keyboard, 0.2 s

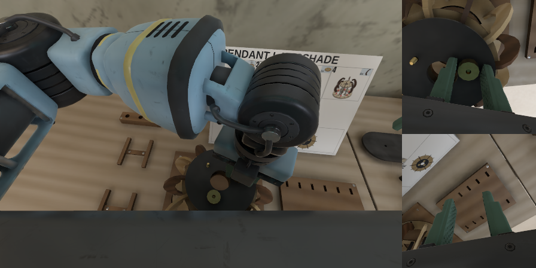R 417 284 197, -1 100 0, 83 1 -55, 36. L 78 339 122, 0 100 -1, 89 0 -45, 32. Base. Head 0 57. Camera 532, 0 84 54, 100 0 0

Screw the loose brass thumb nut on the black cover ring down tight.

L> q26
